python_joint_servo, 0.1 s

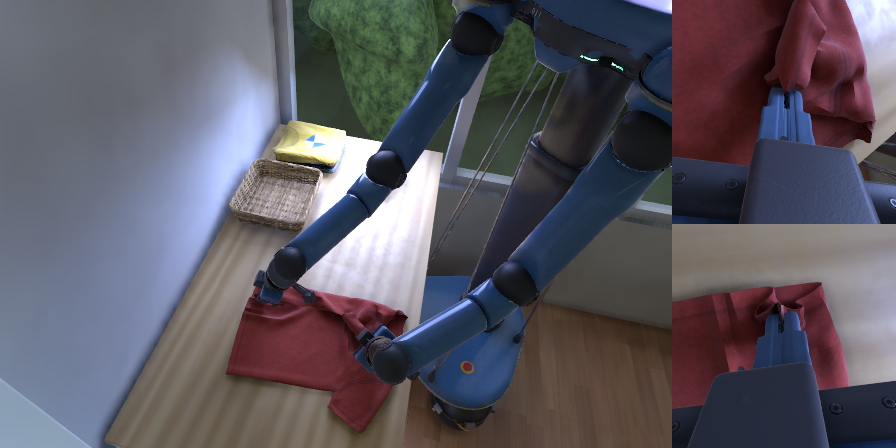R joints -13 41 39 -24 -74 59, 686 -167 24, 21 -35 -91, -67 -73 13, 3. L joints -1 23 65 38 -101 -69, 523 72 28, -23 -60 -77, -91 -16 39, 3. Torso joints 681. Base. Camera 883 456 1036, -37 -55 -75, -85 52 3
right.servo_j([-0.223, 0.718, 0.687, -0.418, -1.293, 1.033])
right.gripper.move(0.003)
left.servo_j([-0.022, 0.404, 1.138, 0.660, -1.762, -1.198])
left.gripper.move(0.003)
torso.move(0.681)
base.move(0.000, 0.000, 0.000)

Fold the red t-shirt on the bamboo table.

right.servo_j([-0.223, 0.716, 0.691, -0.414, -1.284, 1.033])
right.gripper.move(0.016)
left.servo_j([-0.022, 0.406, 1.134, 0.660, -1.762, -1.200])
left.gripper.move(0.016)
